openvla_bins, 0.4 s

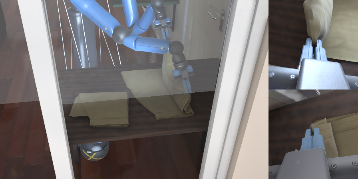R 271 8 1558, 29 94 15, -96 29 2, 5. L 190 -292 1823, 25 97 3, -97 25 -1, 9. Base. Camera 1037, 0 -82 -58

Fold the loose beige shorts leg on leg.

122 137 132 132 133 120 0 112 144 137 138 129 124 15 128 128 128
